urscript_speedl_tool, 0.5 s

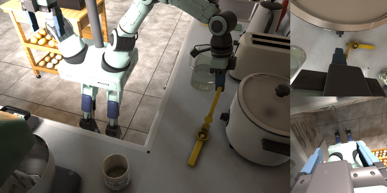R -327 363 699, 0 100 0, -95 0 30, 94. L 274 516 582, 15 96 -23, -48 -13 -87, 0. Camera 1610, 1 70 72, 100 -2 0

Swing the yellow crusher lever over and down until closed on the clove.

speedl(in_tool([0.000, 0.000, 0.000, 0.00, 0.00, 0.00]), a=5) # right
rq_move(0) # right
speedl(in_tool([0.003, 0.186, 0.002, 0.00, 0.00, 0.00]), a=5) # left
rq_move(255) # left
